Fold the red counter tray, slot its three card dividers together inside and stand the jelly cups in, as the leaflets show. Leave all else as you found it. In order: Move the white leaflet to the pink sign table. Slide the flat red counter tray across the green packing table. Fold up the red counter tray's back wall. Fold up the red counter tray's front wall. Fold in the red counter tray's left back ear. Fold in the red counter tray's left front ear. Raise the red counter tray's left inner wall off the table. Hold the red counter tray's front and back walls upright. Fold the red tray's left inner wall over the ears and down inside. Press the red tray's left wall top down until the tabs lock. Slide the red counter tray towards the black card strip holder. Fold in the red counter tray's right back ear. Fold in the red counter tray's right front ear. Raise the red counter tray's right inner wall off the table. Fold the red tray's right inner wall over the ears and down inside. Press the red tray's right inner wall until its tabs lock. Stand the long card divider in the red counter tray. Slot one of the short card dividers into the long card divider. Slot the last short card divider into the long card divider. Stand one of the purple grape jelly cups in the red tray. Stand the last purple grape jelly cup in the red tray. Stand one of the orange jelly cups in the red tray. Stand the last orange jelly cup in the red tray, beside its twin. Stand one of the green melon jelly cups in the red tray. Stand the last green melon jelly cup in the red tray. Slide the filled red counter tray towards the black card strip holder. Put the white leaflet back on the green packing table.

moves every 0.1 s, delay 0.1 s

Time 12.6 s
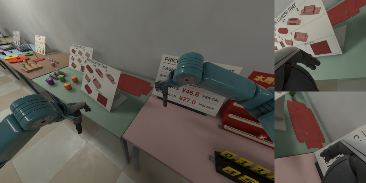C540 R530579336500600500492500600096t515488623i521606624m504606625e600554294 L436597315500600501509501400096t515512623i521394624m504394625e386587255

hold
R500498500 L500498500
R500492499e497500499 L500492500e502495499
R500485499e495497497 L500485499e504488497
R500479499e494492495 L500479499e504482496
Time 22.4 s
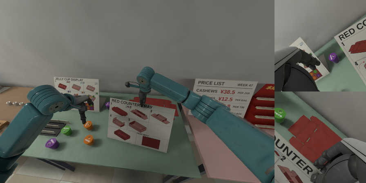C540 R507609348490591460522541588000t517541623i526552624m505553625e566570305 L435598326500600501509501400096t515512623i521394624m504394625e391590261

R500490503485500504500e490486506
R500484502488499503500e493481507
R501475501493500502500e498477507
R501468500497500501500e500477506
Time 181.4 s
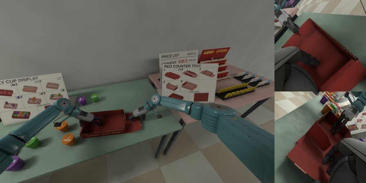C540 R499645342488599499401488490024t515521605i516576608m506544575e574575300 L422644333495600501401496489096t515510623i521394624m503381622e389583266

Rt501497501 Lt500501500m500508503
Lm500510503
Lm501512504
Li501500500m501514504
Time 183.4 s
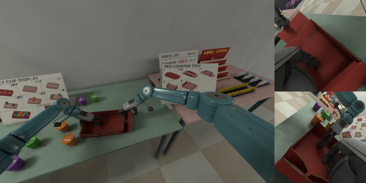C540 R482626340488599499401488490027t516518606i516576608m506544575e565565306 L422643334497600501401497490096t515512623i522394624m504394625e389583266

R469503497e472500501
R472505497e474500500 Lt500490502
R476506498 Lm500521502
R479509499
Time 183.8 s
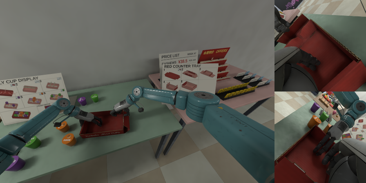C540 R470627339488599499401488489027t516518606i516576608m506544575e554566306 L422643334497600501401498490096t515509624i522394624m504396626e389583266

R484511499 Lm500519502
R492508500
R501500501 Lt500494501m500518502
R512489503t501499500 Lt499496500
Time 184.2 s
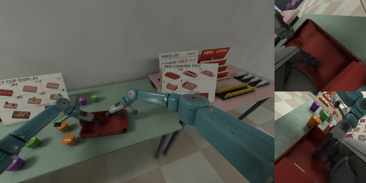C540 R464630338488599499401488489027t515518606i516576608m506544575e550567305 L422643333498600501401498490096t516508624i522394624m504396625e389583266

R523480504 Lt499498500m500517502
R533477506 Lt499500499m500516502
R536480506e537486503 Lm500515502
R534486505e532489501 Lt499499500
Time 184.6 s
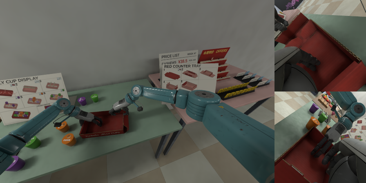C540 R475622340488599499401488490027t516517606i516576608m506544575e564562307 L423643333497600501401498490096t515508623i522394624m504397625e389583266

R526491504e524493499 Lm500513503
R514496502 Lm500512503
Lm500511503
Lt500497501m500510503
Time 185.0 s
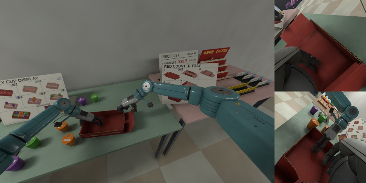C540 R484618340488599499401488490027t516517606i516576608m506544575e570560306 L423643334497600501401497490096t515509623i522394624m504398626e389583266

hold
Lm500509502
Lm500508502
hold
Lm500507502
Lm500506502
hold
Lm500505502
hold
Lm500504502
hold
Lm500503502
Lt501498500
Lm499502502
hold
Lt500499501m499501502
Lm499500502
hold
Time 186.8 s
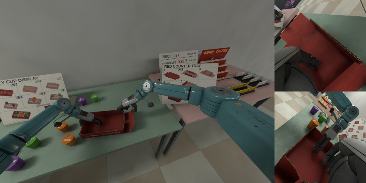C540 R484619340488599499401488490027t516517606i516576608m506544575e570560306 L422643334496600501401496490096t516508623i522394624m504395626e389583266

hold
Lm499500501
hold
Lt500499500m499499501
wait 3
